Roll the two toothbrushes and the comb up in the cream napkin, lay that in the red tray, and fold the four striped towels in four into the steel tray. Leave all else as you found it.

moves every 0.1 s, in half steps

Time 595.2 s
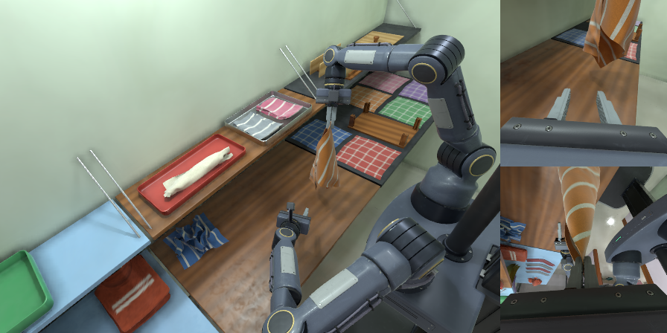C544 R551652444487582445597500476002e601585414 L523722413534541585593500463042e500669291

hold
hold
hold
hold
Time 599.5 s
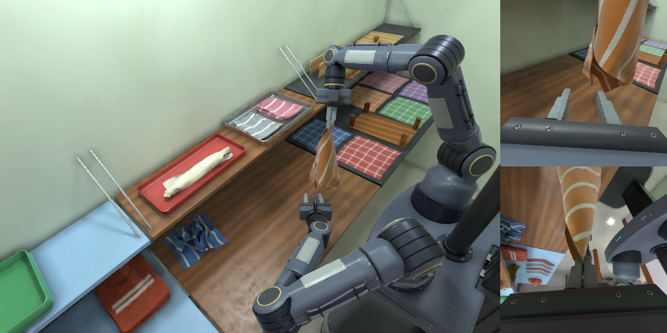C544 R551652444487582445597500476002e601585414 L537717426507529595600500493042e495675305

L526492519504486500500
hold
L502498499
hold
hold
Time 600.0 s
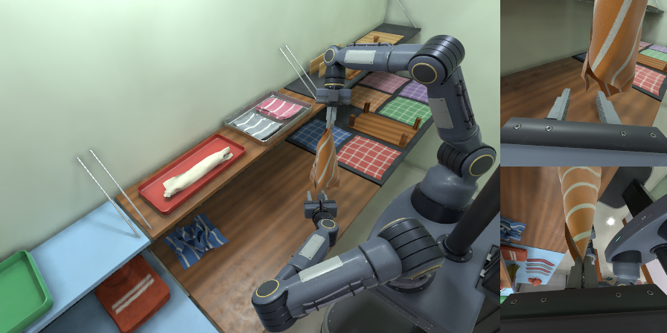C544 R551652444487582445597500476002e601585414 L539717428503528596600500497042e494678311

L506502520503492501500
L510504539507484500500
L514506548507480500500
L509504549507480500500
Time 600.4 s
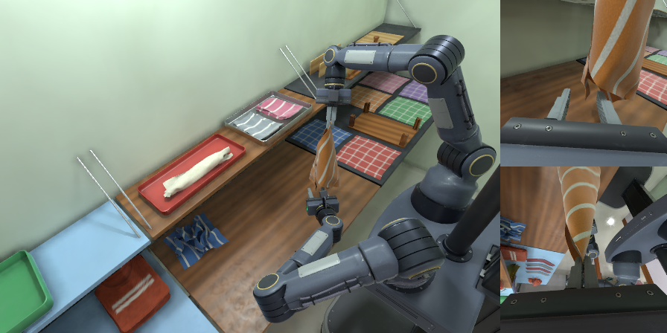C544 R551652444487582445597500476002e601585414 L541717434494524597600500506042e495686319

L506504548506486501500
L502506548503490501500
L496508547503492501500
L494508546503492501500
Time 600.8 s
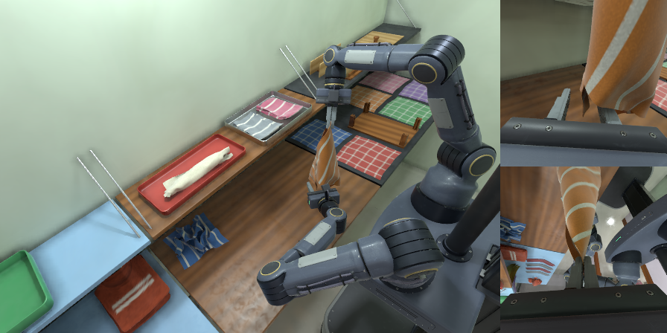C544 R551652444487582445597500476002e601585414 L541719444486522597599500514042e497693331

L496504531
hold
L502498499
hold
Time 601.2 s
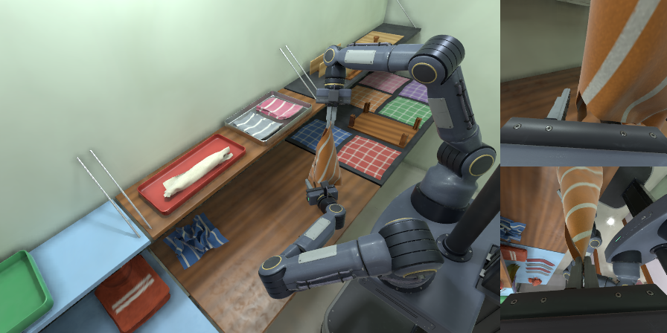C544 R551652444487582445597500476002e602585414 L540720448484521597599500516042e497694335

hold
hold
hold
hold
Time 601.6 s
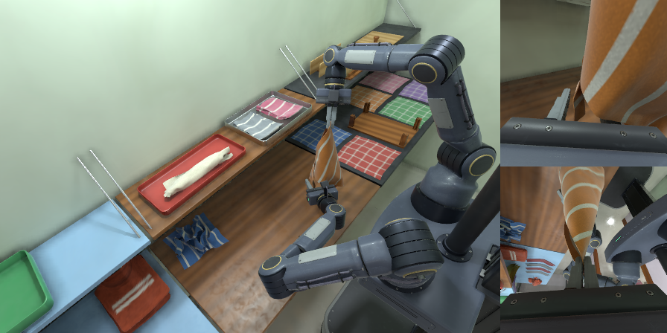C544 R551652444487582445597500476002e602585414 L540720448484521596599500516042e497694335

hold
hold
hold
hold
